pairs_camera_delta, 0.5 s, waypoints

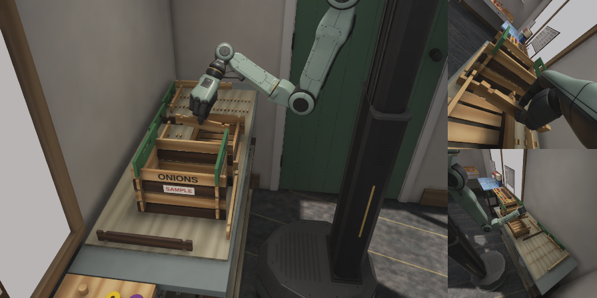R -83 -110 1466, -21 84 50, -44 37 -82, 0, tips 20 43 148, 22 66 150, 8 53 78, -13 46 71. Base. Camera 948, -1 -81 -58

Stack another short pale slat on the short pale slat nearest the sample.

position x=+25 y=+73 z=-71 rotation rx=-0.4 ry=-9.5 rz=-7.9 thumb thumb_x=+1 thumb_y=+15 thumb_z=-5 index index_x=+2 index_y=-14 index_z=-5 middle middle_x=+0 middle_y=+0 middle_z=+0 ring ring_x=+0 ring_y=+0 ring_z=+0 | base forward=+0 left=+0 turn_left=+0.0
